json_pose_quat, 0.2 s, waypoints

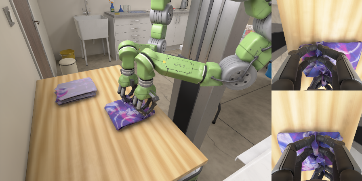R 286 -66 42, 0 0 -100, -100 -2 0, 0, tips 18 -9 144, 18 6 142, -18 9 143, -18 -8 143. L 258 54 43, 0 0 -100, 100 2 0, 0, tips 18 8 144, 18 -7 143, -18 -7 143, -18 9 144. Base. Camera 525 508 518, -36 -74 -57, -90 43 1
{"right": {"position": [0.286, -0.066, 0.042], "rotation": [0.001, -0.713, 0.701, 0.000], "gripper": 0.000, "thumb": [0.018, -0.009, 0.144], "index": [0.018, 0.006, 0.142], "middle": [-0.018, 0.009, 0.143], "ring": [-0.018, -0.008, 0.143]}, "left": {"position": [0.258, 0.054, 0.043], "rotation": [0.000, 0.699, 0.715, -0.001], "gripper": 0.000, "thumb": [0.018, 0.008, 0.144], "index": [0.018, -0.007, 0.143], "middle": [-0.018, -0.007, 0.143], "ring": [-0.018, 0.009, 0.144]}, "base": [0.000, 0.000, 0.000]}

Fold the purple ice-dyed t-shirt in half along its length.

{"right": {"position": [0.285, -0.066, 0.041], "thumb": [0.018, 0.002, 0.140], "index": [0.018, -0.007, 0.136], "middle": [-0.018, -0.007, 0.136], "ring": [-0.018, 0.009, 0.136]}, "left": {"position": [0.257, 0.054, 0.041], "thumb": [0.018, -0.003, 0.139], "index": [0.018, 0.009, 0.136], "middle": [-0.018, 0.009, 0.136], "ring": [-0.018, -0.008, 0.136]}, "base": [0.000, 0.000, 0.001]}
